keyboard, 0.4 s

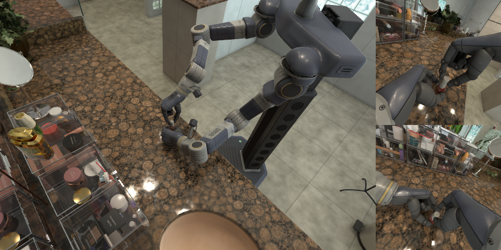R -14 717 590, 8 96 -25, -95 -1 -31, 3, tips 11 32 124, 17 57 125, 7 45 63, -10 41 57, -22 41 51. L -11 762 587, 4 56 83, 100 0 -5, 11, tips 15 -29 124, 15 -64 125, 7 -45 63, -10 -43 56, -22 -42 51. Camera 787, 7 78 62, 100 -8 0

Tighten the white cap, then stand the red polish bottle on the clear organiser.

R> e2 x3 thumb 1 0 0 ring 0 1 -1 L> x11
